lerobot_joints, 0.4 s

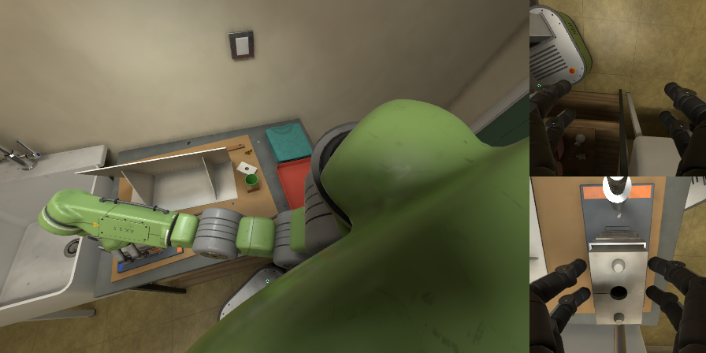R joints -41 14 58 33 130 135 15, 469 138 96, -1 -1 -100, -91 41 0, 66, tips 18 -41 146, 18 41 147, -18 41 146, -18 -41 146. L joints 75 -62 82 86 131 133 -59, 144 435 49, 0 0 -100, 42 91 0, 101, tips 18 58 147, 18 -58 147, -18 -58 147, -18 59 147. Torso joints 695. Base. Camera 83 -46 729, 39 -37 -84, -68 -73 0
{"right_j1.pos": -40.9, "right_j2.pos": 13.7, "right_j3.pos": 58.4, "right_j4.pos": 33.4, "right_j5.pos": 129.7, "right_j6.pos": 134.7, "right_j7.pos": 15.0, "right_grip.pos": 52, "right_thumb_x.pos": 18.2, "right_thumb_y.pos": -40.9, "right_thumb_z.pos": 146.4, "right_index_x.pos": 18.4, "right_index_y.pos": 40.8, "right_index_z.pos": 146.6, "right_middle_x.pos": -18.4, "right_middle_y.pos": 41.0, "right_middle_z.pos": 146.5, "right_ring_x.pos": -18.4, "right_ring_y.pos": -41.0, "right_ring_z.pos": 146.5, "left_j1.pos": 75.2, "left_j2.pos": -62.3, "left_j3.pos": 81.7, "left_j4.pos": 85.7, "left_j5.pos": 131.0, "left_j6.pos": 133.0, "left_j7.pos": -58.7, "left_grip.pos": 80, "left_thumb_x.pos": 18.4, "left_thumb_y.pos": 58.3, "left_thumb_z.pos": 147.1, "left_index_x.pos": 18.4, "left_index_y.pos": -58.2, "left_index_z.pos": 147.0, "left_middle_x.pos": -18.4, "left_middle_y.pos": -57.8, "left_middle_z.pos": 147.3, "left_ring_x.pos": -18.4, "left_ring_y.pos": 58.6, "left_ring_z.pos": 146.8, "t1.pos": 695.4, "forward.pos": 0.0, "left.pos": 0.0, "turn_left.pos": 0.0}

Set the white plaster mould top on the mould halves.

{"right_j1.pos": -40.2, "right_j2.pos": 15.2, "right_j3.pos": 68.3, "right_j4.pos": 27.2, "right_j5.pos": 122.2, "right_j6.pos": 144.8, "right_j7.pos": 6.9, "right_grip.pos": 53, "right_thumb_x.pos": 18.2, "right_thumb_y.pos": -41.1, "right_thumb_z.pos": 146.4, "right_index_x.pos": 18.4, "right_index_y.pos": 41.9, "right_index_z.pos": 146.7, "right_middle_x.pos": -18.4, "right_middle_y.pos": 41.5, "right_middle_z.pos": 146.5, "right_ring_x.pos": -18.4, "right_ring_y.pos": -42.2, "right_ring_z.pos": 146.5, "left_j1.pos": 75.2, "left_j2.pos": -62.3, "left_j3.pos": 81.7, "left_j4.pos": 85.7, "left_j5.pos": 131.0, "left_j6.pos": 133.0, "left_j7.pos": -58.7, "left_grip.pos": 80, "left_thumb_x.pos": 18.4, "left_thumb_y.pos": 58.1, "left_thumb_z.pos": 147.1, "left_index_x.pos": 18.4, "left_index_y.pos": -58.6, "left_index_z.pos": 146.9, "left_middle_x.pos": -18.4, "left_middle_y.pos": -57.9, "left_middle_z.pos": 147.2, "left_ring_x.pos": -18.4, "left_ring_y.pos": 58.3, "left_ring_z.pos": 146.8, "t1.pos": 695.5, "forward.pos": -0.1, "left.pos": -0.1, "turn_left.pos": 0.0}
